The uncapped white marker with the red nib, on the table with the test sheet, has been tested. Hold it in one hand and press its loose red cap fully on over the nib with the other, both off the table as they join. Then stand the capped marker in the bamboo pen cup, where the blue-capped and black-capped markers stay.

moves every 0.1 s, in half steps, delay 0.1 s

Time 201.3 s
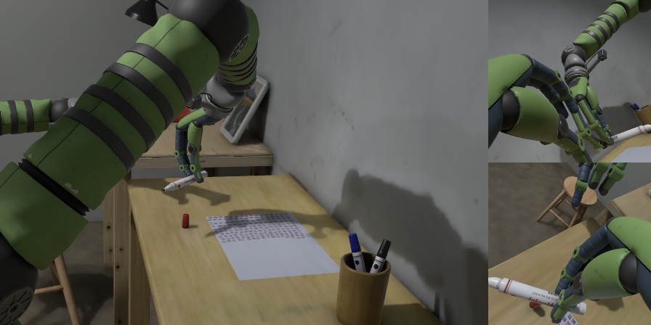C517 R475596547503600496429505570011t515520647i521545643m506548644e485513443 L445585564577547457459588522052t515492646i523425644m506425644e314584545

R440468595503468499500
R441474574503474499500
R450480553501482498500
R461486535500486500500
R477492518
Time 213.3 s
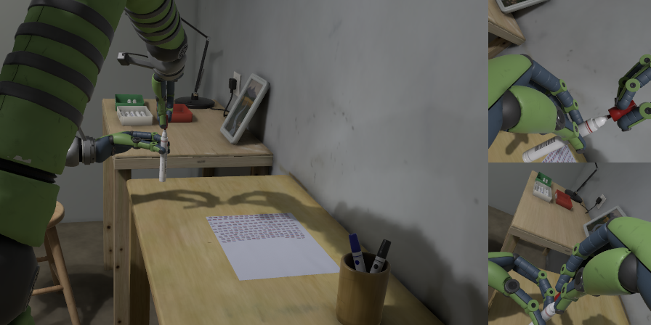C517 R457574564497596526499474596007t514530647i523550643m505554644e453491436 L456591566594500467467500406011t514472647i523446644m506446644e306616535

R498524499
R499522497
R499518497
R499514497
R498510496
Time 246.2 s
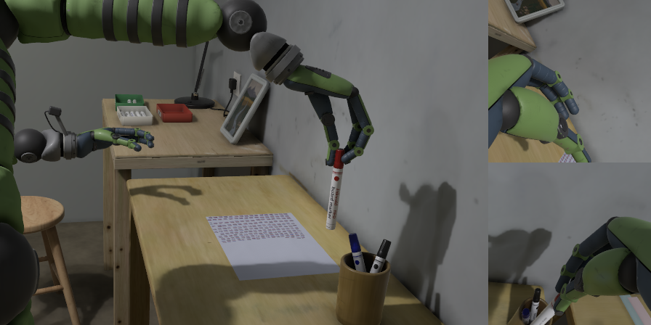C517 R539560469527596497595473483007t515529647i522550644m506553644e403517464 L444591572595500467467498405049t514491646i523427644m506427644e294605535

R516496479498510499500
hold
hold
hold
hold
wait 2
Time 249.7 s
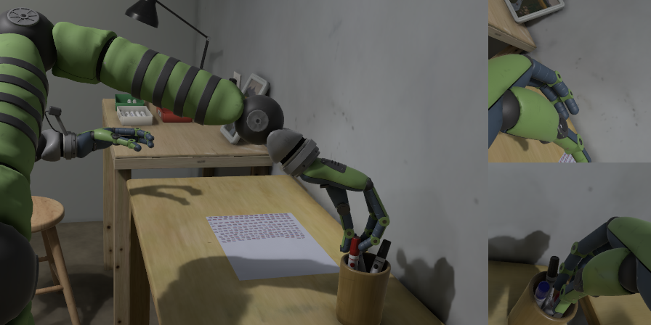C517 R547595464528596495593472477013t515526647i525552644m507556644e415525473 L444591572595500467467498406049t514491646i523427644m506427644e294605535

Ri499509500m500505500
Rt500496500i498506501
Rt500501500
hold
hold
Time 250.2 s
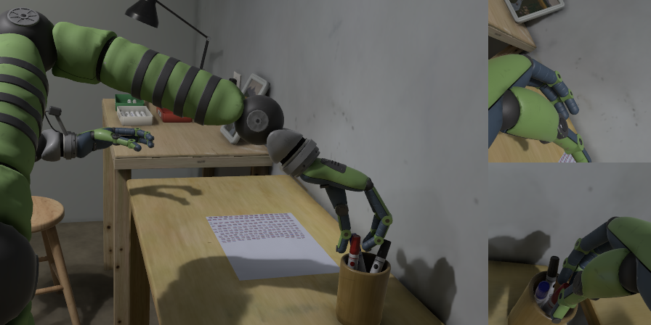C517 R547595464528596495593472477026t515520647i523561644m507561643e415525473 L444591572595500467467498406049t514491646i523427644m506427644e294605535

R499498497
hold
R499488497
R501470498
R498444499
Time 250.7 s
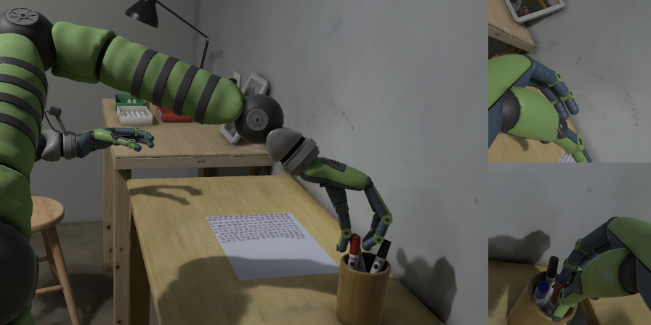C517 R547594464528596495593472477025t515521647i523561644m507561643e415525473 L444591572595500467467498406049t514491646i523427644m506427644e294605535

R496420500
R486404500
R472400503
R461408506
R458422507
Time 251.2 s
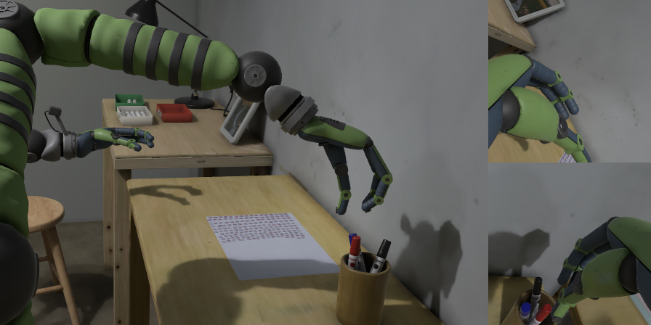C517 R544576465528596495593472477025t515521647i523561644m507561643e410523470 L444591572595500467467498406049t514491646i523427644m506427644e294605535

R465438506
R473454504
R483470501
hold
hold
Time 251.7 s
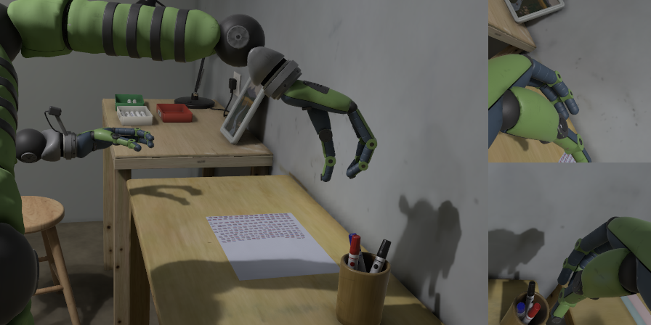C517 R538565466528596495593472477025t515521647i523561644m507561643e403522468 L444591572595500467467498406049t514491646i523427644m506427644e294605535

hold
hold
hold
hold
hold
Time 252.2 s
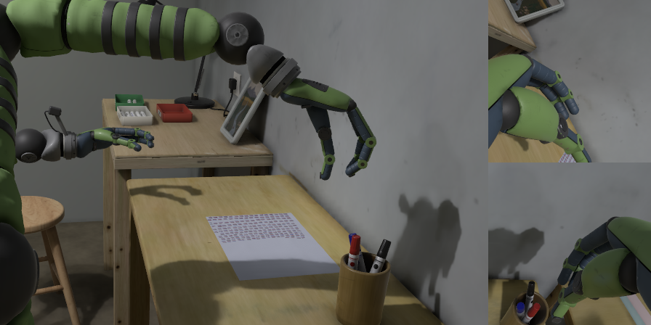C517 R537565466528596495593472477025t515521647i523561644m507561643e403522468 L444591572595500467467498406049t514491646i523427644m506427644e294605535

hold
hold
hold
hold
hold
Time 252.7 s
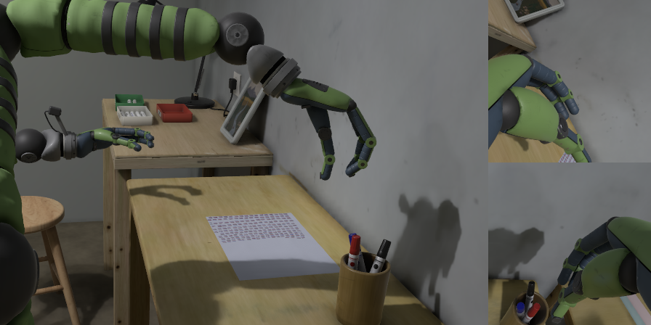C517 R537565466528596495593472477025t515521647i523561644m507561643e403522468 L444591572595500467467498406049t514491646i523427644m506427644e294605535

hold
hold
hold
hold
hold
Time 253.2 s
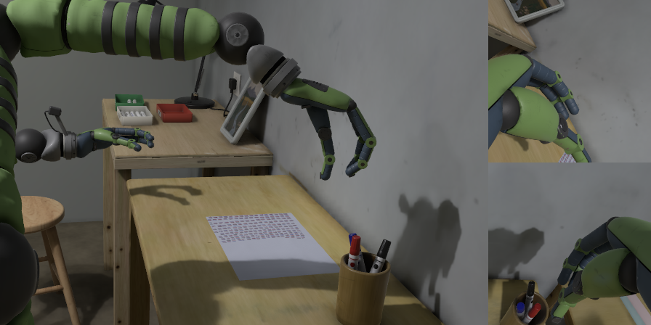C517 R537565466528596495593472477025t515521647i523561644m507561643e403522468 L444591572595500467467498406049t514491646i523427644m506427644e294605535

hold
hold
hold
hold
hold
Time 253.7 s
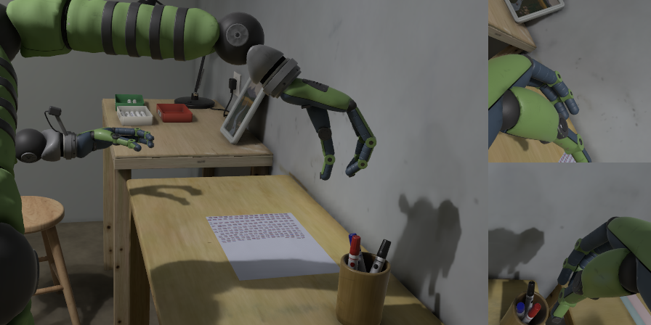C517 R537565466528596495593472477025t515521647i523561644m507561643e403522468 L444591572595500467467498406049t514491646i523427644m506427644e294605535

done
